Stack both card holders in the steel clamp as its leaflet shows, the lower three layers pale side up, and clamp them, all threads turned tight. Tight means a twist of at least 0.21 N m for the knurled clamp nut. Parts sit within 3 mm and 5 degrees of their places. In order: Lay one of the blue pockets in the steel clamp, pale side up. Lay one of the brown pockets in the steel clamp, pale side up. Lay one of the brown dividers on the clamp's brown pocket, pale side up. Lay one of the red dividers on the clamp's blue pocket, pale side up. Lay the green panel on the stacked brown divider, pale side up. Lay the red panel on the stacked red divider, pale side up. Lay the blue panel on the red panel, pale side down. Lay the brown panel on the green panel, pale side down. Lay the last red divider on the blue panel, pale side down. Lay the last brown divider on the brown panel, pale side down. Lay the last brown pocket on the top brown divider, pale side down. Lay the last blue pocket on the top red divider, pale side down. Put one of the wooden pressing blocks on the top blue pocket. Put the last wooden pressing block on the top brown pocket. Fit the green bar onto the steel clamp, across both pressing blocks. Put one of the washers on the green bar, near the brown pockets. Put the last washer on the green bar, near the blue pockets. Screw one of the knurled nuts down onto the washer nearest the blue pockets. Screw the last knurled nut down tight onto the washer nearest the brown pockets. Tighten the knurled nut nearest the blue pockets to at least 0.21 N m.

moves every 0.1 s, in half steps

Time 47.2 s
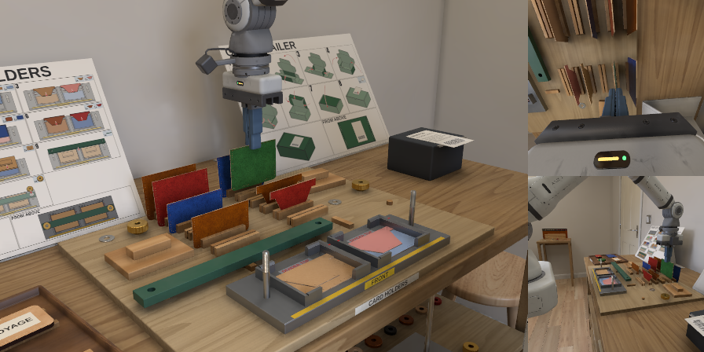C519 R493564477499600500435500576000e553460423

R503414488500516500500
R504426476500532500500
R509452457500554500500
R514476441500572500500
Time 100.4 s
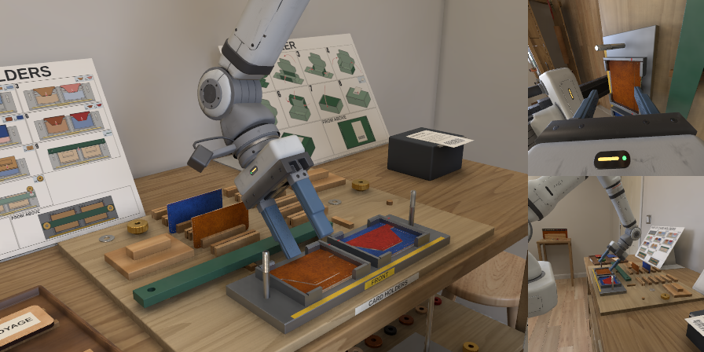C519 R513577400544574449451567556066e540460405

R500484500500500500460
R496468504502500502460
R481466519511500509460
R463474539519500517466
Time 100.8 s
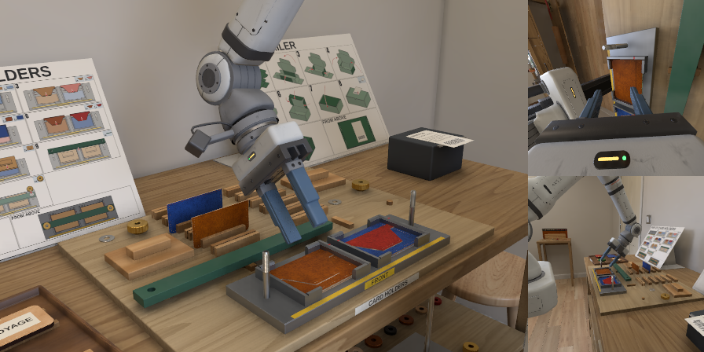C519 R512572401541577452449563558047e543457403

R440490564530500526500
R424502583540500533500
R414506592545502539500
R412504592545500539500
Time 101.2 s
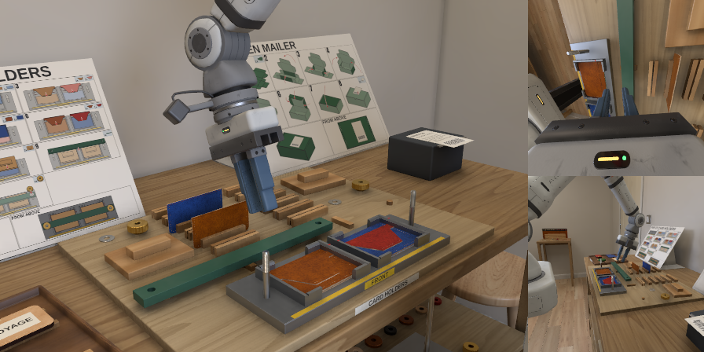C519 R496571418521595475438533571022e546453402

R423502581540500533500
R438502562532500528500
R461500539519500519500
R481500519511500509500
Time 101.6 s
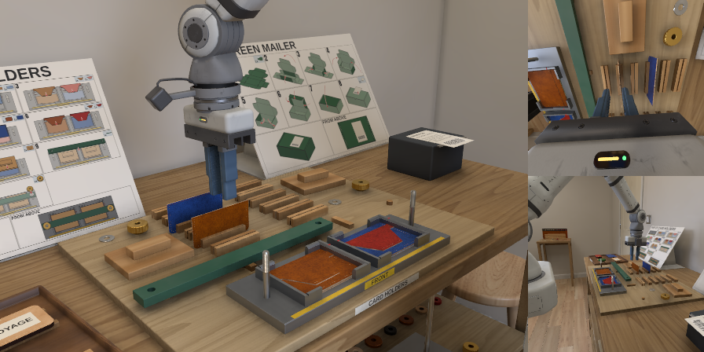C519 R483571431501600497435503576022e546453402

R493502509
R498502502502500502500
hold
hold
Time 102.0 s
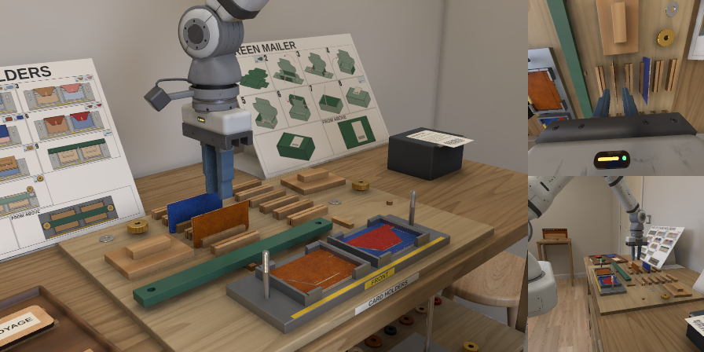C519 R482572433499600500435500576022e546453402

hold
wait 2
R502506498
R502516498
R500526498
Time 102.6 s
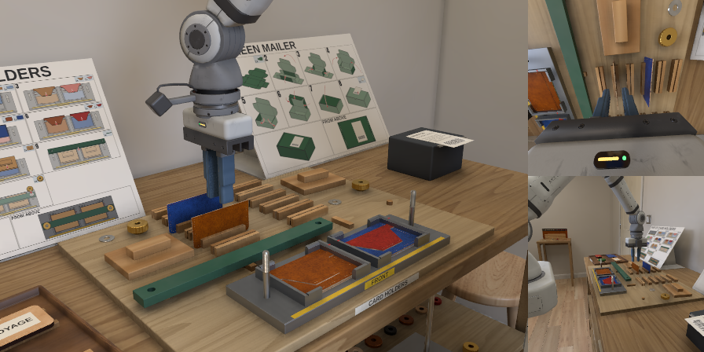C519 R482574432499600500435500576022e546453402

R500532500
R500526500
R500516500
hold
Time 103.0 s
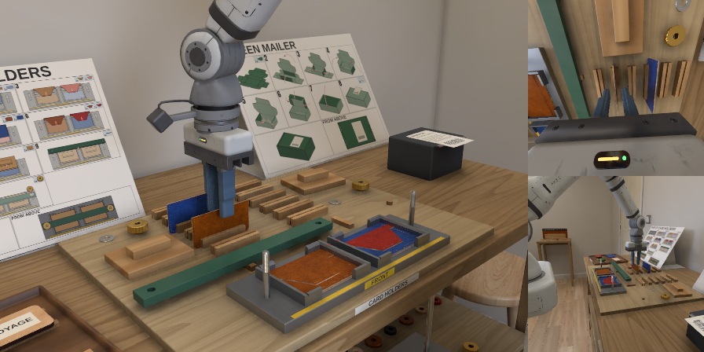C519 R482579432499600500435500576022e543456403

R500500500
R500498500500500500478
hold
R500500500
hold
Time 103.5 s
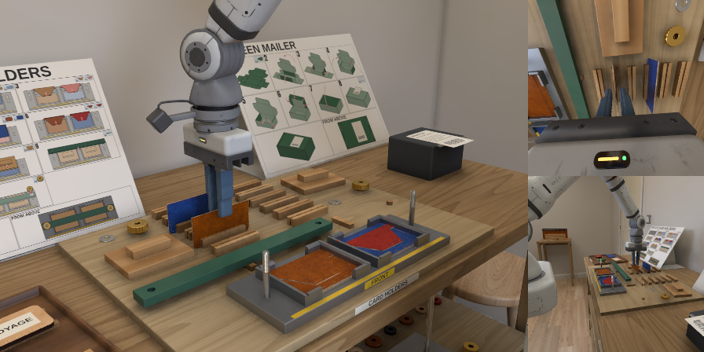C519 R482579432499600499435500576009e543456403

hold
hold
hold
hold
R500482500
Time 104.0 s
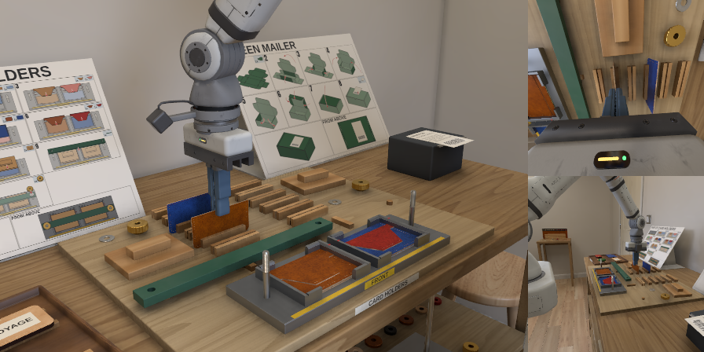C519 R482579432499600499435500576000e543456403

R502464500
R506456496498500498500
R511462487496500494500
R532476466485500485500
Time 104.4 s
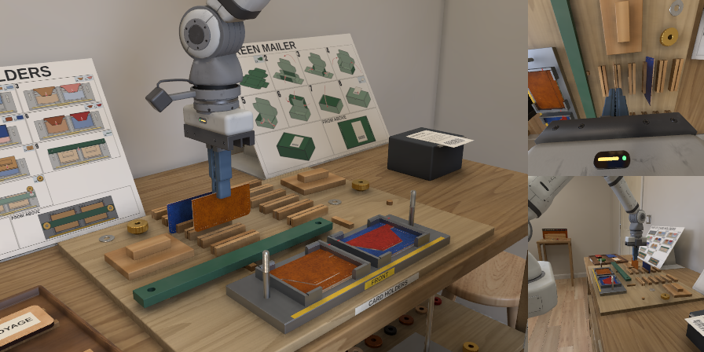C519 R483571431501600498435502576000e547452402

R558490438472500476500
R580496416460500467500
R592496404453500461500
R594494403453500459500
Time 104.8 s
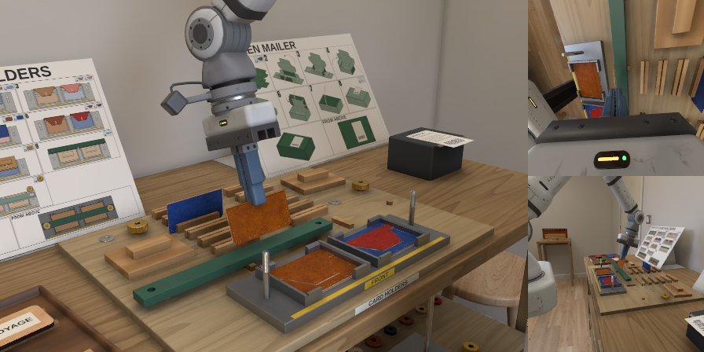C519 R499569415523593472439536570000e547452401

R586492410455500463500
R565496429466500472500
R545504453477500480500
R524514474487500489500
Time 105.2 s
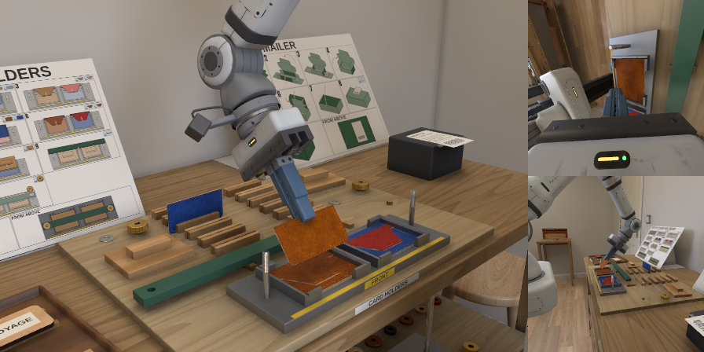C519 R513569400542577451450564558000e545454402

R509520491494500494500
R502514498
hold
hold
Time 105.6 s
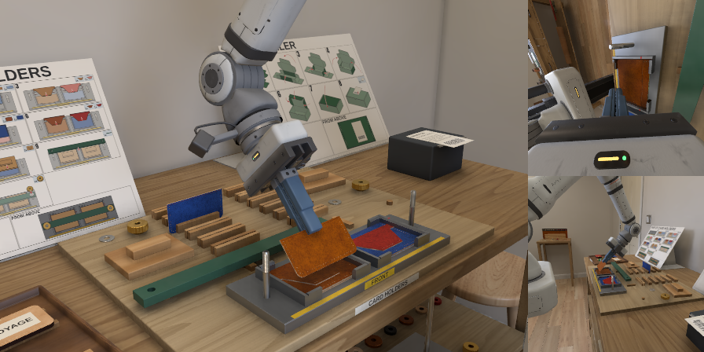C519 R514572398544574449451567556000e543457403

hold
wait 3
R502502500
R502508498
R504514496
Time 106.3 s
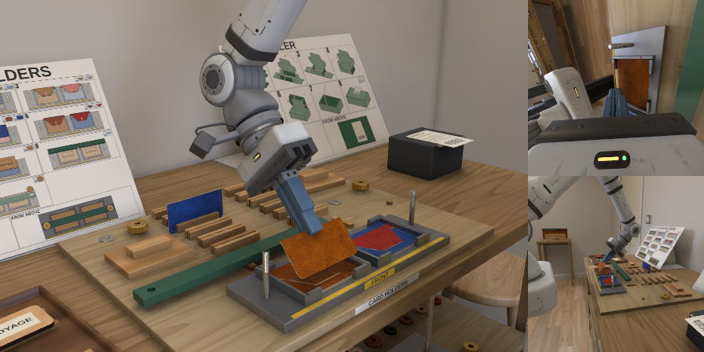C519 R515573398543574449451567556000e542457403

R506518494
R506520494
R504516494500500502500
R502510496
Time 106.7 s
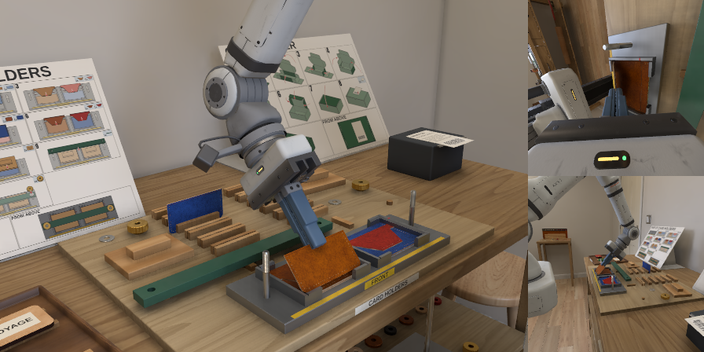C519 R515576397543574449451567556000e541458404

R502504498
hold
R500500500500500500540
R500500500500500500540
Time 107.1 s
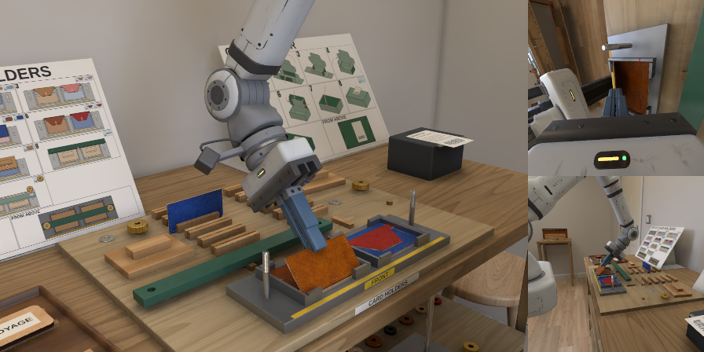C519 R516577397543574449451567556000e541459404

R500500500500500500540
R500500500500500500540
R500498500500500500540
R500498500500500500537
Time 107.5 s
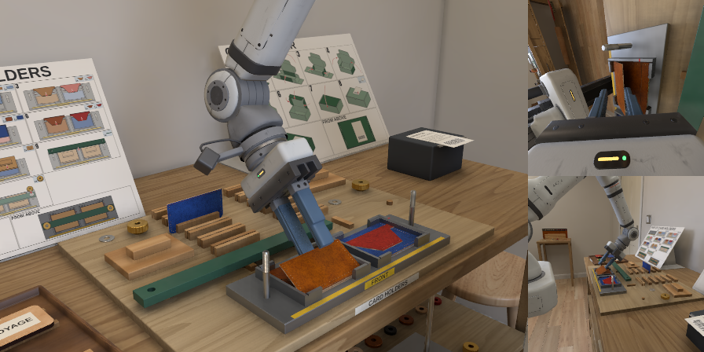C519 R516577397543574449451567556035e541459404

hold
hold
hold
R502500500
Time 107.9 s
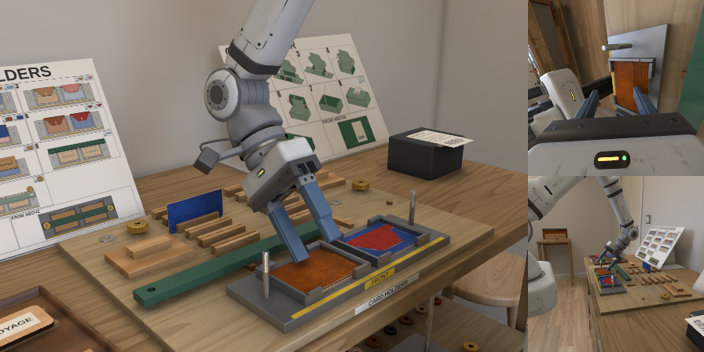C519 R516577397543574449451567556063e541459404

hold
hold
hold
R498482502500500500460
R494466506502500502460
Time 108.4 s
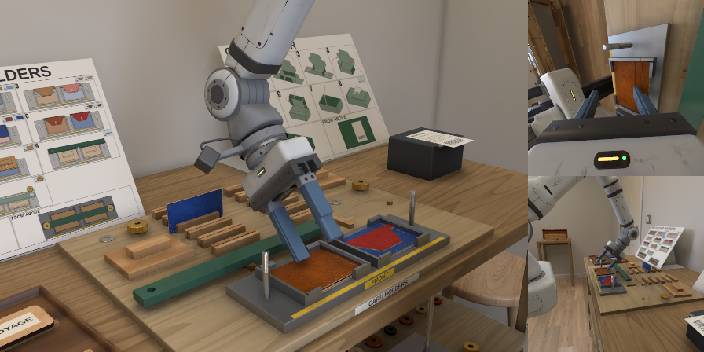C519 R516576397543574449451567556063e542458403

R478466524511500507460
R457476547519500515466
R433492575530500524500
R414502596536500532500
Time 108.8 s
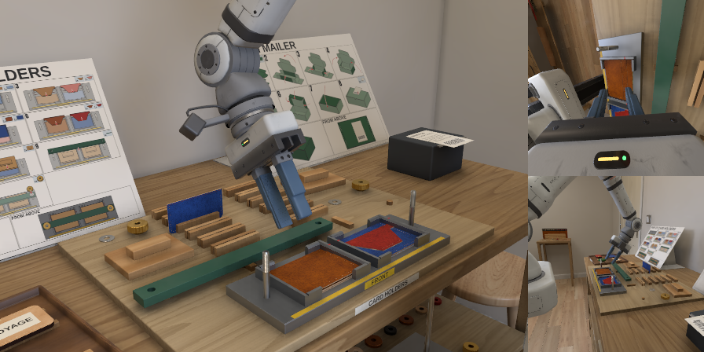C519 R507571407534585460444553564029e545454402

R405504605541500535500
R403506607542500535500
R403504607538500533500
R405502603534500530500
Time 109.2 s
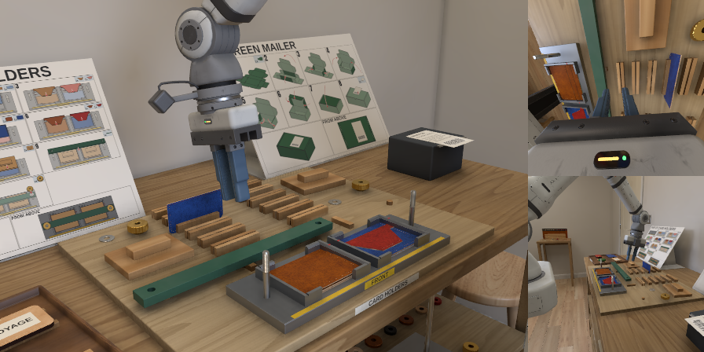C519 R486571429511598486435517574022e545455405

R418502590526500522500
R435502571515500513500
R459502545509500507500
R480502523
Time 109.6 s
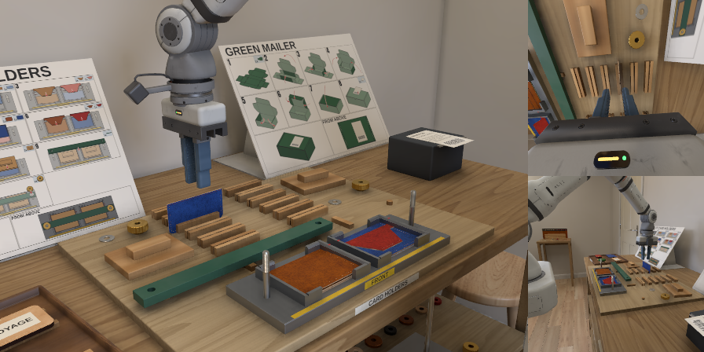C519 R472572445500600499435501576022e541462409

hold
R498500502
hold
hold
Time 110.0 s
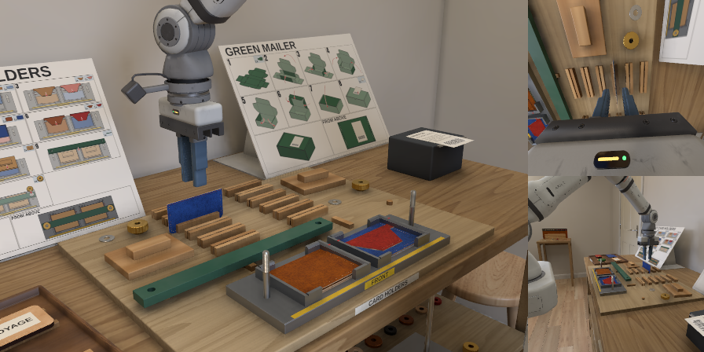C519 R471572446499600500435500576022e540462409

hold
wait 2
R500506498
R500514498
R500526498
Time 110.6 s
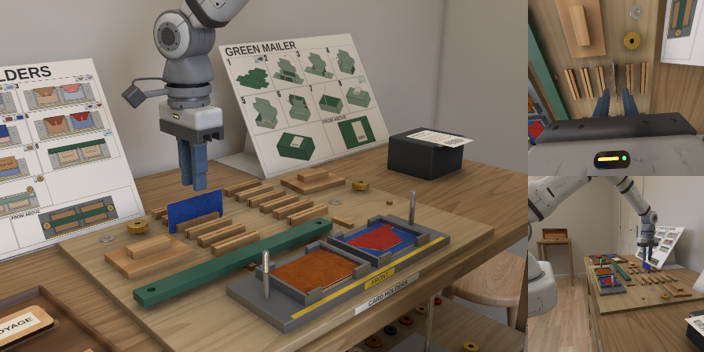C519 R471574446499600500435500576022e540463409

R500534498
R500526500
R502514500
R502504500
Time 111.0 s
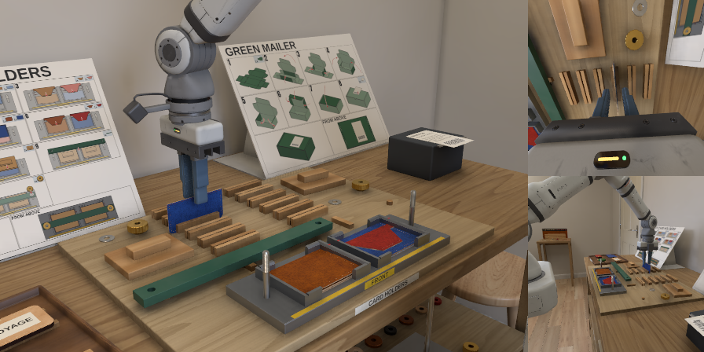C519 R471579446499600500435500576022e538466410

hold
R500500500500500500478
hold
hold
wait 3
